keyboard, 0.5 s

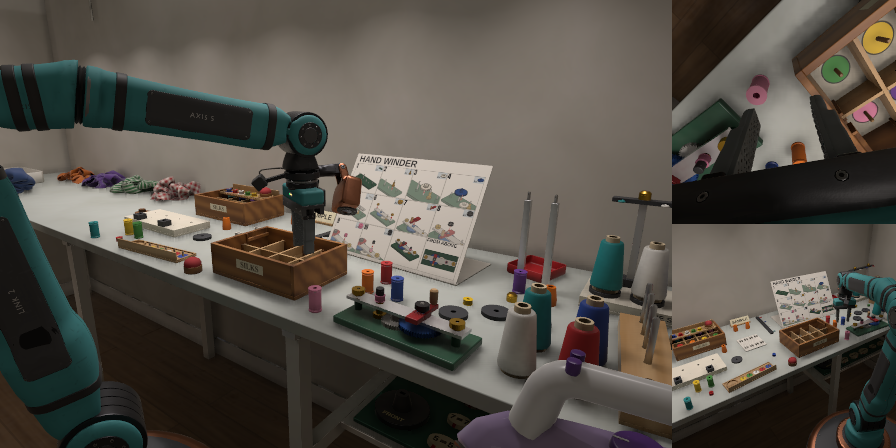R -69 285 887, 0 100 0, -44 0 90, 48. Base. Camera 1220, 0 26 96, 100 1 0

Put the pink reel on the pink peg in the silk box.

> d13 f40 s19 e7
